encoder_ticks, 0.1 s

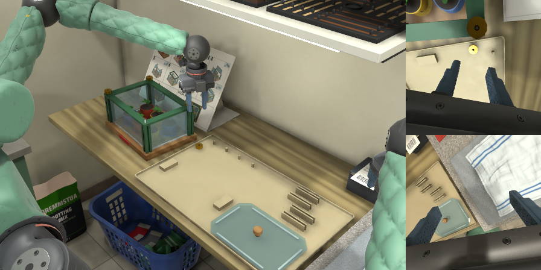R joints 113 80 -86 106 -80 93 -134, 679 -559 308, 31 14 -94, -27 -93 -23, 110. L joints 126 39 -125 101 116 -75 121, 783 195 169, 0 0 -100, 94 -33 0, 42. Torso joints 550. Base. Camera -43 -835 920, 53 64 -55, 77 -64 0
3330,2962,1067,3256,1138,3110,520,110,3482,2486,626,3201,3363,1191,3429,42,550,0,0,2048

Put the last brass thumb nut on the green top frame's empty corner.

3330,2962,1067,3256,1138,3110,521,110,3460,2491,645,3204,3345,1187,3549,42,550,0,0,2048
